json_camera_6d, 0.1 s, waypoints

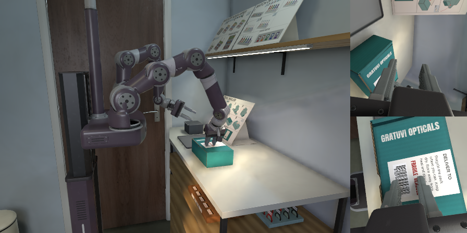R 184 137 1172, -12 72 69, 97 -5 23, 30. L 103 -6 1334, 89 44 -5, 42 -87 -26, 40. Base. Camera 1363, 0 -98 -22
{"right": {"position": [0.184, 0.137, 1.172], "rotation": [-0.195, -0.696, 0.691, 0.973, -0.049, 0.225], "gripper": 0.030}, "left": {"position": [0.103, -0.006, 1.334], "rotation": [0.157, -0.213, 0.964, 0.418, -0.870, -0.261], "gripper": 0.040}, "base": [0.000, 0.000, 0.000]}

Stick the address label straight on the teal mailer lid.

{"right": {"position": [0.183, 0.125, 1.169], "rotation": [-0.194, -0.696, 0.691, 0.973, -0.047, 0.225], "gripper": 0.030}, "left": {"position": [0.104, -0.006, 1.333], "rotation": [0.149, -0.221, 0.964, 0.415, -0.871, -0.263], "gripper": 0.040}, "base": [0.000, 0.000, 0.000]}
